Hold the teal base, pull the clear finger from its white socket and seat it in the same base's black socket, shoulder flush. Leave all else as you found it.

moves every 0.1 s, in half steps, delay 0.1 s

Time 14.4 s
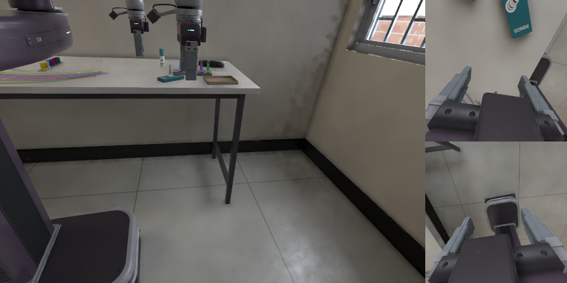C531 R485539404500600500525500403094e448432371 L424541500500600500525500403094e404425466

hold
hold
R486500520502496495480 L508498499500506496460
R473504547506492489500 L519498504501512491460
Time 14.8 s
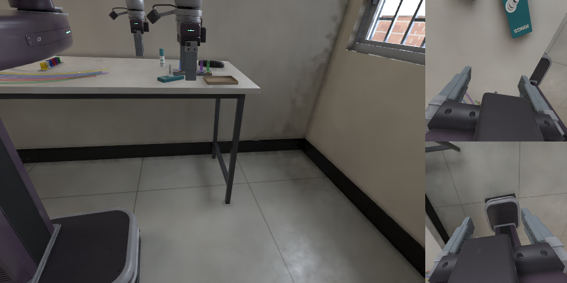C531 R485539404500600500525500403089e448432371 L424541500501600500525500403089e404425466

R463506570509488486500 L526498507499516487467
R455508584511484483500 L531496507498520484500
R451508590512482480500 L534496506498522484500
R451508590514484482500 L534498506498522484500
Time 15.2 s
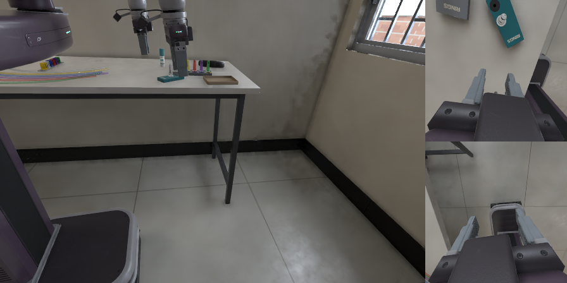C531 R477541420511599506535502406074e441433378 L430541501510599498511497401041e404426467

R452508592514484482500 L534498504497522482500
R451508594514482482500 L534498506497524482500
R451508594514482480500 L534498506497522482500
R452508593514482480500 L534498506497522482500
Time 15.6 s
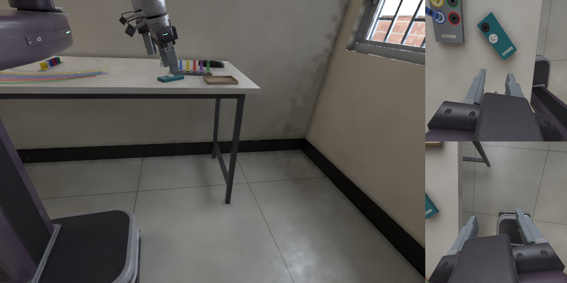C531 R467543441523596517547505412074e432436386 L438541503521598494494495400041e405429469

R454510591512484482500 L533496507500522483500
R453510595514484482500 L534498504500522483500
R453512595514482480500 L534500504497522482500
R455510595514482480500 L534500504497522482500
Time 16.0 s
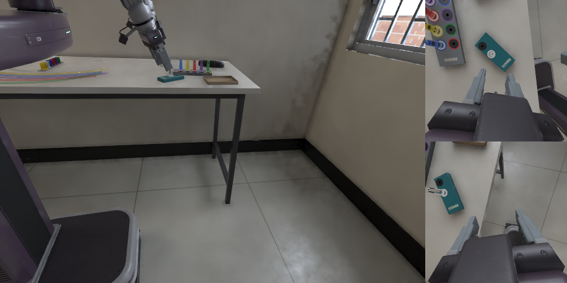C531 R457546461533590528558504419074e423445394 L445541505531594488477496403041e406432471

R457512594514484480500 L532502505497522482500
R459516593514484482500 L532504505498522484500
R466518584512484482500 L527506504499520485500
R476518571511486485500 L520506503499516487500
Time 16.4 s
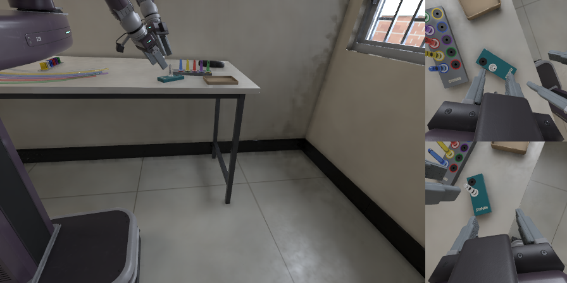C531 R448549481541582540568502427074e415458402 L453542506540590481461498408041e407438475

R488516552508490488500 L513506499500512489500
R498514533507492491500 L506506498499508492500
R500508517 L501504497
hold
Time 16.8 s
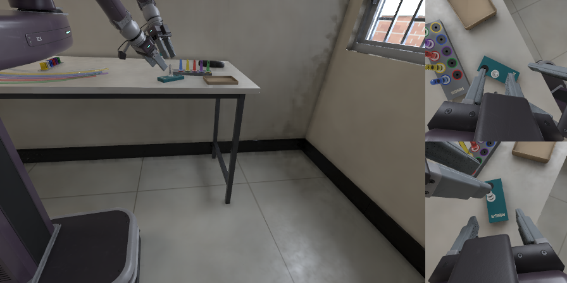C531 R446553491544577546573500431074e412470406 L455544507544587477453500412041e408442478

hold
hold
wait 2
R500498496 L499496496
R500496494 L498496494
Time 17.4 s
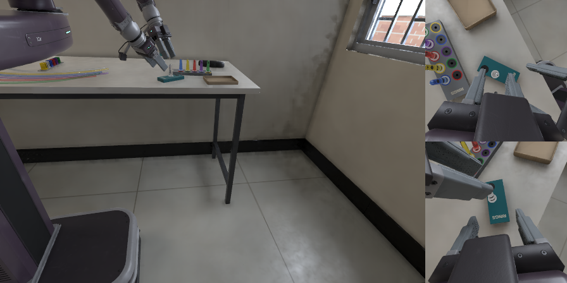C531 R446554492544577547573500432074e412472406 L455544507544587477453500412041e408443478

hold
hold
hold
R503520501 L502506495
R508542505 L506518489
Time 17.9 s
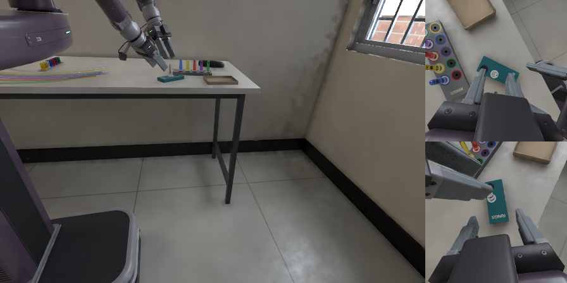C531 R446553491544577547573500432074e412471406 L455544506544587477453500412041e408443478

R512552508 L508530488502502499500
R513546510 L509534490
R510534509 L510536492
R506520504500500500484 L510534492500500500490
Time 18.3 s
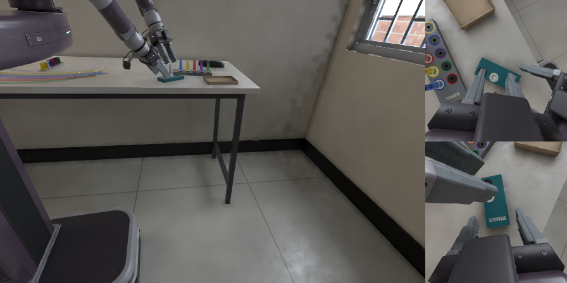C531 R448563493544577547573500432074e414482407 L457550505544587477453500412041e410447478

R503508501 L508532493
R499500498502500499460 L506526493
R499498496502498499460 L502518495
R499496498500498500490 L500510496
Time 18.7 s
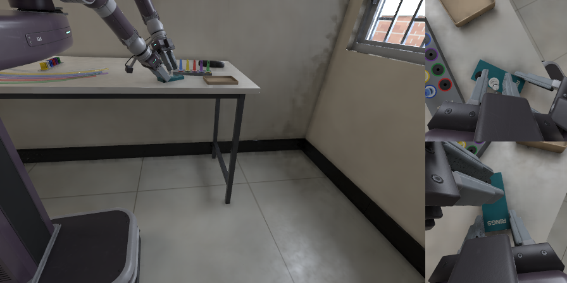C531 R449566494544577547573500431049e414486408 L459558504544587476452500412031e412452480

R499496498500500500490
R499496496502500499490
L499498498
L499498498502500499470
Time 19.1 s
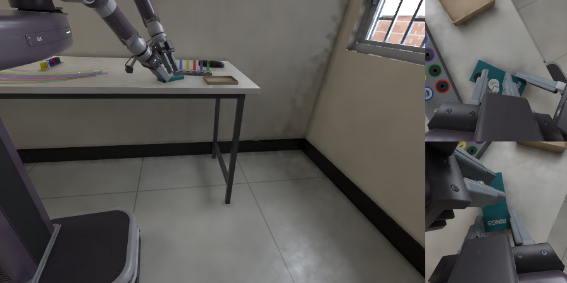C531 R449566494544577547573500432049e414486408 L459559503544587477453500412031e412454480

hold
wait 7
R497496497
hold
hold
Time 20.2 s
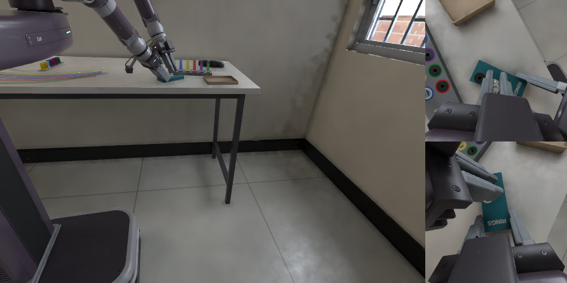C531 R449566494544577547573500432049e414486408 L459559503544587477453501412014e412454480

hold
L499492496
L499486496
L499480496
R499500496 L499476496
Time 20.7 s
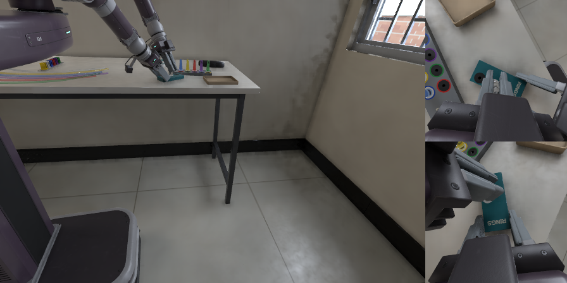C531 R449566494544576548573500432049e414486408 L459558503544587478453501412014e412453479

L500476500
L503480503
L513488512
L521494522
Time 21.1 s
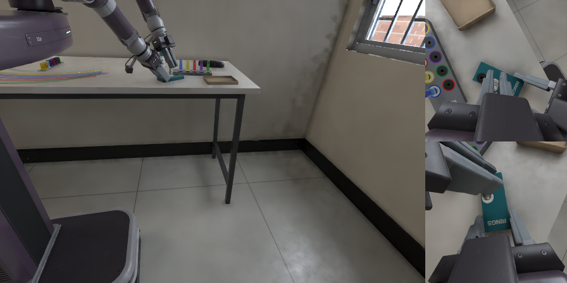C531 R449566495544576547573500432049e414486408 L460554504544587477453501412012e412450479

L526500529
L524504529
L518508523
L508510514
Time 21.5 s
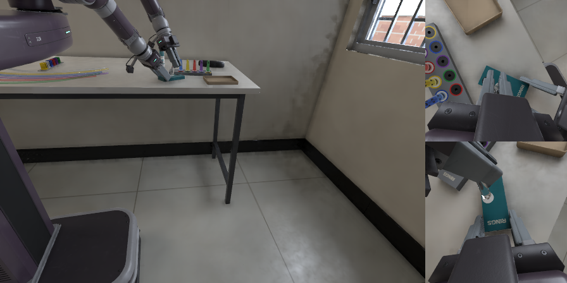C531 R449566495544576548574500432050e414487408 L464554508543587476453499412000e414453481

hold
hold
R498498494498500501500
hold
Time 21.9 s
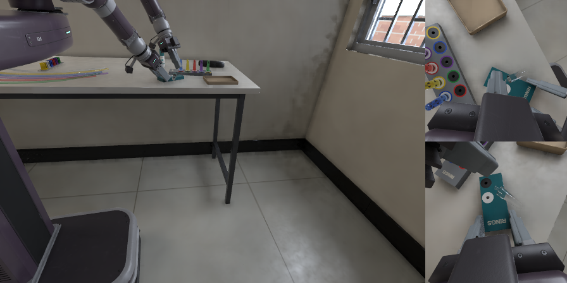C531 R449566495544576548573500432049e414486408 L465556509544587477452501412000e415455481

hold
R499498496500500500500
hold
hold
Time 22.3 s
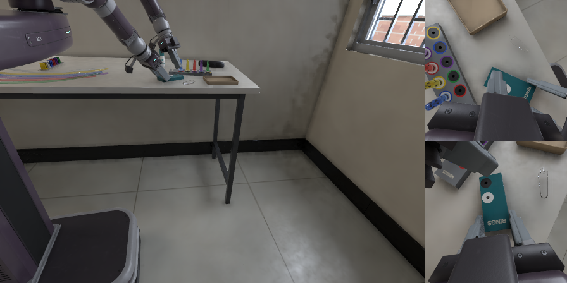C531 R449566495544576548573500432049e414486408 L465556509544587477453501412000e415455481

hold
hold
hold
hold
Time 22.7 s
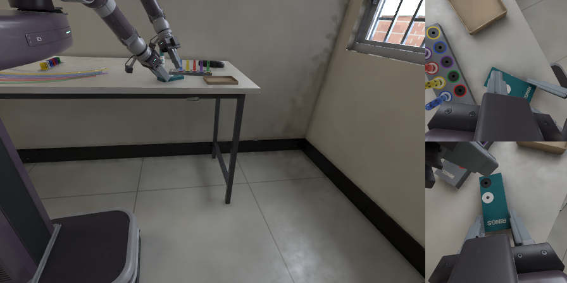C531 R449566495544576547573500432049e414486408 L465556509544587477453501412000e415455481

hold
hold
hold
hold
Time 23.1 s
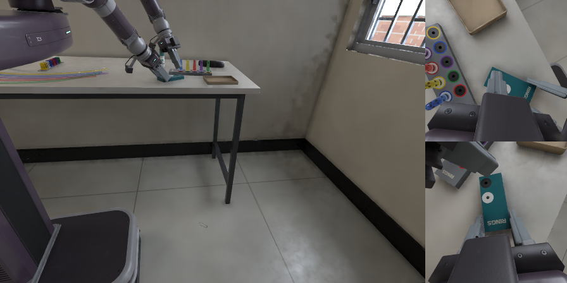C531 R449566495544576547573500432049e414486408 L465556509544587477453501412000e415455481

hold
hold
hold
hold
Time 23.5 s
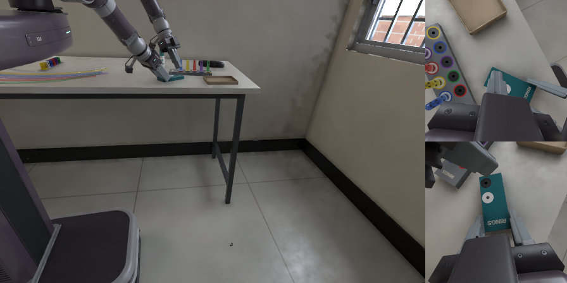C531 R449566495544576547573500432049e414486408 L465556509544587477453501412000e415455481

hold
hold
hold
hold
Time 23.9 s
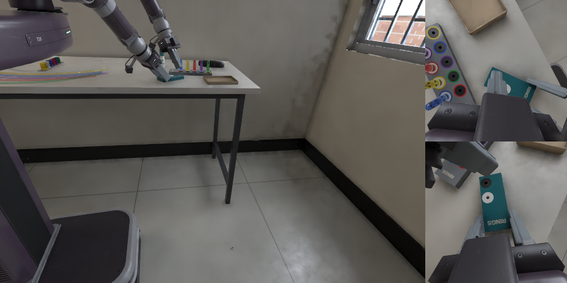C531 R449566495544576548573500432049e414486408 L465556509544587477453501412000e415455481

R499498496500500500529 L499498498500500500540
hold
hold
hold
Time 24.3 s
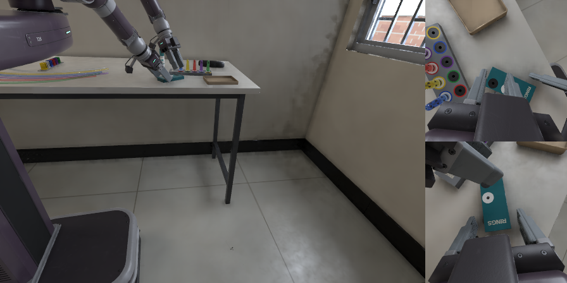C531 R449566495544576547573500432078e414486408 L465556509544587477453501412040e415455481

hold
Re499510496
Re500520494
Re498526488
